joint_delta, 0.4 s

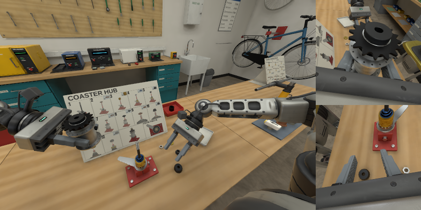R joints 69 82 -89 120 -50 59 -85, 302 -196 98, -16 75 -64, 98 21 0, 50. L joints 74 46 -73 97 -37 70 -73, 390 43 235, -37 -85 -37, -92 40 0, 48. Torso joints 432. Base. Camera 119 -40 474, 74 -38 -56, -45 -89 0

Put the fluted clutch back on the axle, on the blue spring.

R440488474425501553337500 L501501501501501500500490 B500500500
